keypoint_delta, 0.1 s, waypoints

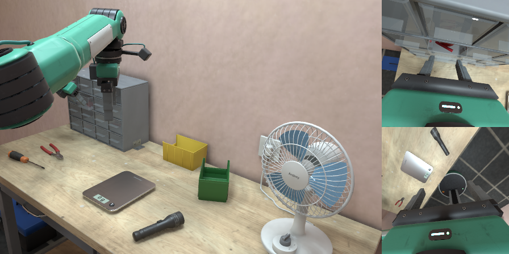R -194 304 846, 0 100 0, 13 0 -99, 110. L -492 519 1517, 37 79 49, 80 0 -61, 56. Camera 713, 2 38 92, 100 -4 0

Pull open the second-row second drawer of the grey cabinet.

R499500499501500500501500500 L470500460493500505507500495
